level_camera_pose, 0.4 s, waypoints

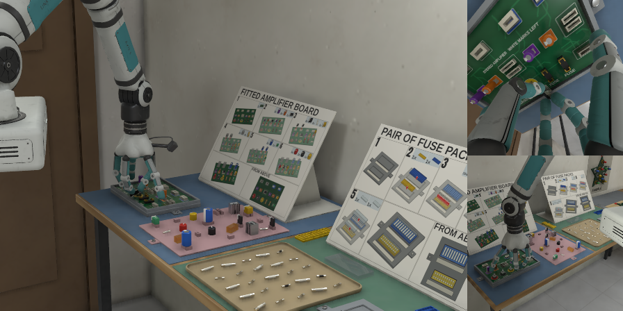R -257 610 1860, -3 100 -2, -86 -4 -51, 16, tips 0 -14 145, 95 -31 143, 11 14 145, -9 14 145, -96 -31 142. Base. Camera 650, 0 27 96, 100 0 0
R436652715497600498414496449016t500500500i500500500m500500500r500500500l500500500 B500500500

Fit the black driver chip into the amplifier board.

R436649715497600498414496449014t500501499i504499497m498499499r500499500l496499498
